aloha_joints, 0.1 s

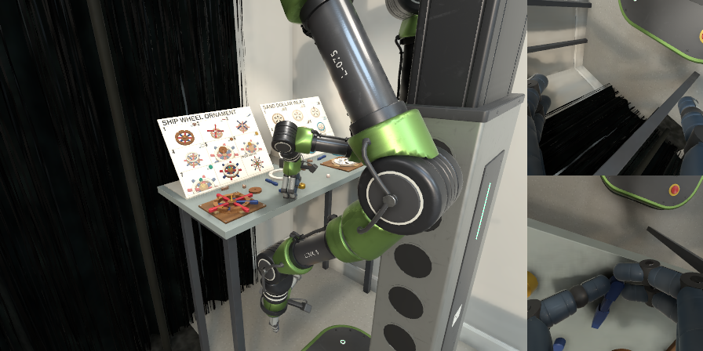R joints -39 -10 110 -40 -107 -84, 354 -84 804, 1 0 -100, -40 92 0, 6, tips 0 -13 129, 12 7 130, -12 12 131. L joints 2 -40 91 1 -43 -71, 177 138 618, 34 -60 -72, -17 71 -68, 126, tips 0 75 145, 12 -74 147, -12 -74 147. Torso joints 641. Base. Camera -269 586 1225, 71 -62 -35, -67 -74 -4
[0.032, -0.694, 1.589, 0.012, -0.744, -1.246, 1.00, 0.000, 0.075, 0.145, 0.012, -0.074, 0.147, -0.012, -0.074, 0.147, -0.688, -0.174, 1.915, -0.705, -1.873, -1.463, 0.05, 0.000, -0.013, 0.129, 0.012, 0.007, 0.130, -0.012, 0.012, 0.131, 0.641, 0.000, 0.000, 0.000]

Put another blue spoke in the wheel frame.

[0.033, -0.694, 1.588, 0.012, -0.744, -1.247, 1.00, 0.000, 0.075, 0.145, 0.012, -0.074, 0.147, -0.012, -0.074, 0.147, -0.702, -0.162, 1.988, -0.700, -1.955, -1.350, 0.02, 0.000, -0.012, 0.128, 0.012, 0.008, 0.130, -0.012, 0.009, 0.130, 0.641, 0.000, 0.000, 0.000]
